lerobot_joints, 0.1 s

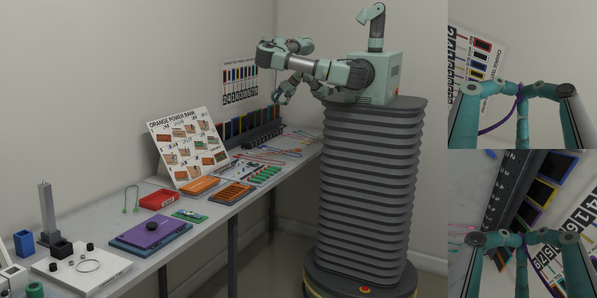R joints 51 23 -45 122 82 -147 115, 563 -140 239, 67 -4 -74, 74 -4 67, 7, tips 0 -9 131, 11 5 133, -12 6 132. L joints 101 19 -80 125 70 -139 11, 573 34 541, 100 0 -5, 3 79 61, 9, tips 0 6 132, 14 -7 132, -14 -7 132. Torso joints 387. Base. Camera -467 1975 679, 52 -80 -29, -84 -54 0
{"right_j1.pos": 51.1, "right_j2.pos": 23.1, "right_j3.pos": -45.0, "right_j4.pos": 122.1, "right_j5.pos": 81.6, "right_j6.pos": -146.7, "right_j7.pos": 114.8, "right_grip.pos": 5, "right_thumb_x.pos": 0.0, "right_thumb_y.pos": -9.0, "right_thumb_z.pos": 131.3, "right_index_x.pos": 11.1, "right_index_y.pos": 5.4, "right_index_z.pos": 132.6, "right_middle_x.pos": -12.1, "right_middle_y.pos": 6.0, "right_middle_z.pos": 132.3, "left_j1.pos": 100.5, "left_j2.pos": 18.7, "left_j3.pos": -79.6, "left_j4.pos": 125.1, "left_j5.pos": 70.2, "left_j6.pos": -138.7, "left_j7.pos": 10.8, "left_grip.pos": 7, "left_thumb_x.pos": 0.0, "left_thumb_y.pos": 6.3, "left_thumb_z.pos": 132.0, "left_index_x.pos": 14.3, "left_index_y.pos": -7.4, "left_index_z.pos": 132.2, "left_middle_x.pos": -13.8, "left_middle_y.pos": -7.4, "left_middle_z.pos": 131.8, "t1.pos": 386.6, "forward.pos": 0.0, "left.pos": 0.0, "turn_left.pos": 0.0}

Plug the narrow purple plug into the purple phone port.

{"right_j1.pos": 54.5, "right_j2.pos": 29.0, "right_j3.pos": -38.5, "right_j4.pos": 117.3, "right_j5.pos": 87.4, "right_j6.pos": -140.1, "right_j7.pos": 102.9, "right_grip.pos": 5, "right_thumb_x.pos": 0.0, "right_thumb_y.pos": 5.8, "right_thumb_z.pos": 118.2, "right_index_x.pos": -12.9, "right_index_y.pos": -7.7, "right_index_z.pos": 109.5, "right_middle_x.pos": 11.9, "right_middle_y.pos": -7.2, "right_middle_z.pos": 110.2, "left_j1.pos": 92.7, "left_j2.pos": 18.3, "left_j3.pos": -75.7, "left_j4.pos": 124.9, "left_j5.pos": 77.2, "left_j6.pos": -142.6, "left_j7.pos": 31.5, "left_grip.pos": 0, "left_thumb_x.pos": 0.0, "left_thumb_y.pos": 0.3, "left_thumb_z.pos": 129.0, "left_index_x.pos": -11.7, "left_index_y.pos": 2.6, "left_index_z.pos": 105.3, "left_middle_x.pos": 13.2, "left_middle_y.pos": 2.6, "left_middle_z.pos": 104.8, "t1.pos": 386.2, "forward.pos": 0.0, "left.pos": 0.1, "turn_left.pos": 0.0}
